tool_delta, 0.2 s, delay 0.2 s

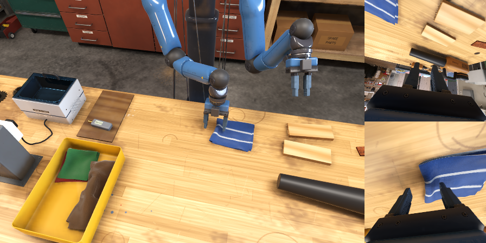R 104 888 681, -4 96 -28, 97 -3 -26, 70. L 401 685 665, 1 71 -71, 100 0 2, 30. Camera 1799, -3 78 62, 100 4 0

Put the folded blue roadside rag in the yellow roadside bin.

R497507498501502500515 L500500500
